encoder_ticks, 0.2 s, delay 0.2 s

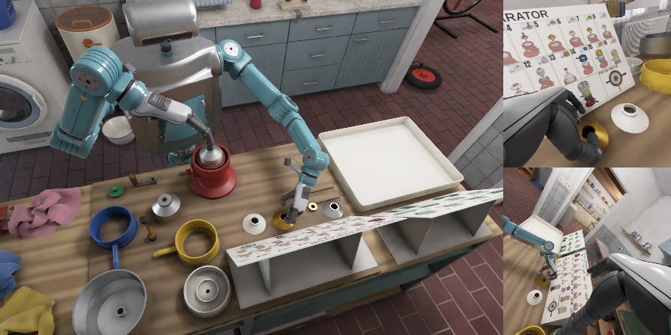R joints 114 23 -40 72 84 -99 1, 558 -121 1274, 11 13 -99, 64 75 17, 96, tips 15 -12 123, 21 106 124, 4 106 125. L joints 71 24 -45 54 83 -63 -4, 664 143 862, -22 -46 -86, -91 42 0, 27, tips 16 -18 107, 16 -76 107, 6 -43 74. Torso joints 238. Base. Camera 1018 -246 1767, -51 35 -79, 52 85 4
3342,2312,1588,2864,3000,926,2059,96,15,-12,123,21,106,124,4,106,125,2855,2325,1531,2663,2994,1334,1999,27,16,-18,107,16,-76,107,6,-43,74,238,0,0,2048

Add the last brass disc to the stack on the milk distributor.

3342,2312,1588,2864,3000,927,2059,96,15,-12,123,21,106,124,4,106,125,2854,2321,1530,2654,2990,1341,1997,26,16,-18,107,16,-76,107,6,-43,74,238,0,0,2048
